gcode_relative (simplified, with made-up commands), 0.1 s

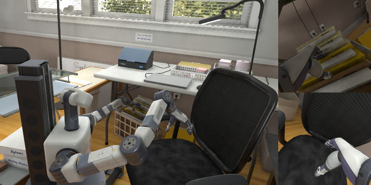R 621 13 624, 0 0 -100, 100 0 0, 96, tips 15 -12 123, 21 106 124, 4 106 125, -13 107 122, -28 104 102. L 427 895 312, 36 11 -93, -66 -67 -34, 65, tips 15 -7 125, 21 -87 126, 4 -87 125, -12 -87 122, -28 -90 109. Base. Camera 357 -1010 1221, 4 94 -35, 100 -2 5

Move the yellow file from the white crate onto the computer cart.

T2 G91 G1 X1.1 Y0.2 Z-4.1 A0.0 B0.0 C0.0 S64.8
